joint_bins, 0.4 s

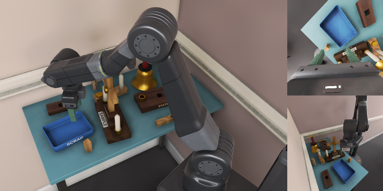R joints -26 36 81 0 63 -15, 549 169 175, 0 0 -100, 66 -75 -1, 73. Torso joints 449. Camera -128 536 971, 49 -53 -70, -72 -70 3

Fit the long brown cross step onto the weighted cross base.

151 166 79 129 140 67 169 128
